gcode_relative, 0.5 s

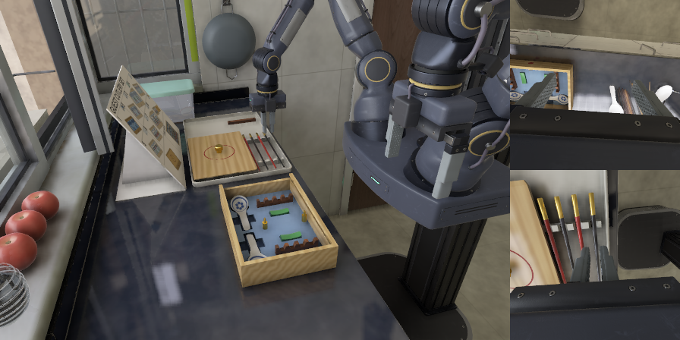R 369 -299 67, 0 0 -100, -100 0 0, 14. L 311 347 276, 0 0 -100, 0 100 0, 110. Base. Camera 639 733 557, -18 -84 -52, -97 23 -4

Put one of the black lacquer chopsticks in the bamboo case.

T1 G91 G1 X-0.7 Y22.6 Z-25.9
